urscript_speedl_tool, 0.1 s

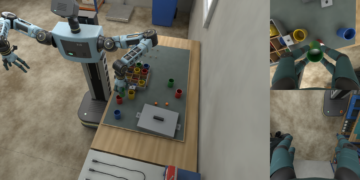R -794 903 872, 0 100 0, 99 0 -15, 112, tips 19 -66 131, 19 66 131, -19 66 131, -19 -66 131. L -83 988 754, 0 100 0, -52 0 -86, 25, tips 19 20 130, 19 -21 130, -19 -21 130, -19 21 131. Base. Camera 1135, 1 80 61, 100 -1 0

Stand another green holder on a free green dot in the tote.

speedl(in_tool([0.009, -0.002, -0.002, 0.00, 0.00, 0.00]), a=5) # right
rq_move(0) # right
set_thumb([0.000, 0.000, 0.000]) # right
set_index([0.000, 0.000, 0.000]) # right
set_middle([0.000, 0.000, 0.000]) # right
set_ring([0.000, 0.000, 0.000]) # right
speedl(in_tool([-0.005, -0.006, -0.002, 0.00, 0.00, 0.00]), a=5) # left
rq_move(233) # left
set_thumb([0.000, 0.000, 0.000]) # left
set_index([0.000, 0.000, 0.000]) # left
set_middle([0.000, 0.000, 0.000]) # left
set_ring([0.000, 0.000, 0.000]) # left
set_base([-0.058, -0.108, 0.44])
